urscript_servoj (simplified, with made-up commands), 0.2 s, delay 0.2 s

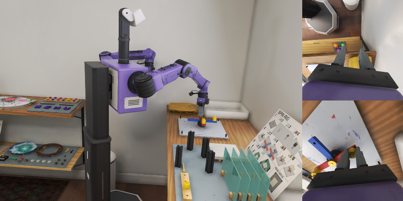R joints 109 -15 17 49 5 -75 102, 609 -43 74, -3 -6 -100, 80 59 -6, 22. L joints 152 84 40 125 -38 -120 34, 388 346 231, 0 0 -100, 71 70 0, 40. Torso joints 744. Base. Camera -494 -1383 666, 45 85 -29, 89 -45 5
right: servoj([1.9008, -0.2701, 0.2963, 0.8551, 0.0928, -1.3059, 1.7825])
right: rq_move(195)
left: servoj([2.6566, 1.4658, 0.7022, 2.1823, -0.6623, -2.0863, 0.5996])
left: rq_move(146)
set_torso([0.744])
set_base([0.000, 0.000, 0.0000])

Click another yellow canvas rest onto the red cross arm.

right: servoj([1.8321, -0.2831, 0.2829, 0.7737, 0.0968, -1.3526, 1.7964])
right: rq_move(255)
left: servoj([2.6507, 1.4518, 0.7022, 2.1740, -0.6645, -2.0733, 0.5913])
set_base([0.000, 0.000, -0.0001])
